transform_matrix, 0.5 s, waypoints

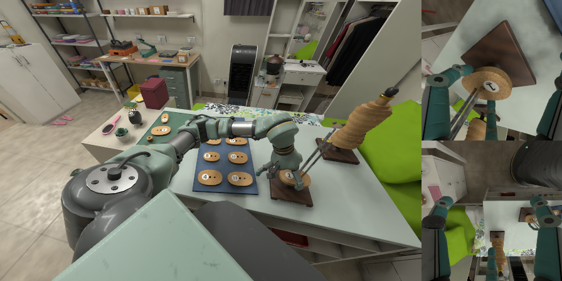R 464 -369 431, 0 0 -100, 0 100 0, 142, tips 0 -82 147, 71 41 147, -71 41 147. L 491 28 68, 19 -40 -90, -39 81 -44, 122, tips 0 112 126, 41 -21 146, -42 -26 147. Base. Head 43 45. Camera 84 54 543, 51 48 -71, 68 -73 0
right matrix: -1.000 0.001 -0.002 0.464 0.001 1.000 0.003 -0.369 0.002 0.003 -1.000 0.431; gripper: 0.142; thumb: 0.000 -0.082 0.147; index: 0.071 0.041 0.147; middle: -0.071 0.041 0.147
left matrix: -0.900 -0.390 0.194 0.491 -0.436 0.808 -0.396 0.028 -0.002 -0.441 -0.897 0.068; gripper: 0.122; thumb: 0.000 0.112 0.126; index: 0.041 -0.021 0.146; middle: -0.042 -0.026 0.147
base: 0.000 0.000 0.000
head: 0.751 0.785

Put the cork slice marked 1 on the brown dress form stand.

right matrix: -1.000 0.001 -0.002 0.465 0.001 1.000 0.001 -0.369 0.002 0.001 -1.000 0.431
left matrix: -0.900 -0.391 0.193 0.492 -0.436 0.809 -0.393 0.028 -0.002 -0.438 -0.899 0.067; gripper: 0.142; index: 0.062 -0.033 0.144; middle: -0.060 -0.037 0.145
